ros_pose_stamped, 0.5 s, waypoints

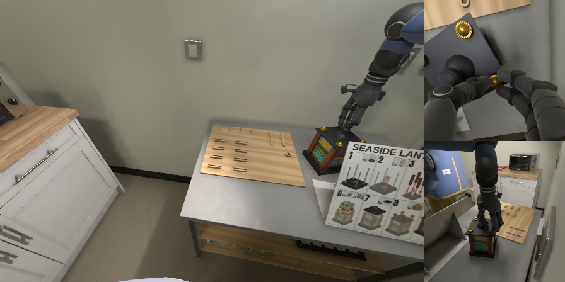R 850 -339 190, 0 0 -100, 99 -12 0, 8, tips 0 -17 176, 15 13 177, -15 14 177. Base. Camera 135 21 612, 70 24 -68, 32 -95 -1
pose: {position: {x: 0.8502, y: -0.3388, z: 0.1904}, orientation: {x: 0.748, y: 0.663, z: -0.002, w: 0.001}}
gripper: {position: 0.0079}
thumb: {thumb_x: 0.0000, thumb_y: -0.0167, thumb_z: 0.1759}
index: {index_x: 0.0152, index_y: 0.0134, index_z: 0.1771}
middle: {middle_x: -0.0152, middle_y: 0.0140, middle_z: 0.1770}
base: {forward: 0.0000, left: 0.0000, turn_left: 0.000}

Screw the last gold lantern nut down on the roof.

pose: {position: {x: 0.8506, y: -0.3390, z: 0.1900}, orientation: {x: 0.630, y: 0.777, z: -0.002, w: 0.000}}
gripper: {position: 0.0128}
thumb: {thumb_x: 0.0000, thumb_y: -0.0202, thumb_z: 0.1760}
index: {index_x: 0.0152, index_y: 0.0163, index_z: 0.1771}
middle: {middle_x: -0.0152, middle_y: 0.0168, middle_z: 0.1770}
base: {forward: 0.0000, left: 0.0003, turn_left: 0.000}
